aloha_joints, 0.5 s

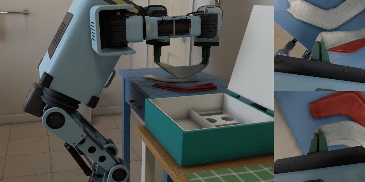R joints 123 13 -89 78 91 -94 153, 559 -39 267, 0 -4 -100, -100 -2 0, 3. L joints 120 26 -85 128 94 -93 138, 347 63 264, -1 -1 -100, 58 -81 0, 3. Torso joints 370. Base. Camera -225 -1420 559, 29 92 -28, 95 -30 1
[2.102, 0.451, -1.489, 2.229, 1.640, -1.626, 2.405, 0.02, 2.139, 0.222, -1.553, 1.353, 1.596, -1.647, 2.679, 0.03, 0.370, 0.000, 0.000, 0.000]

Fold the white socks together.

[2.038, 0.769, -1.492, 2.456, 1.588, -1.625, 2.171, 0.04, 2.096, 0.122, -1.556, 1.390, 1.580, -1.587, 2.943, 0.00, 0.371, 0.000, 0.000, 0.000]
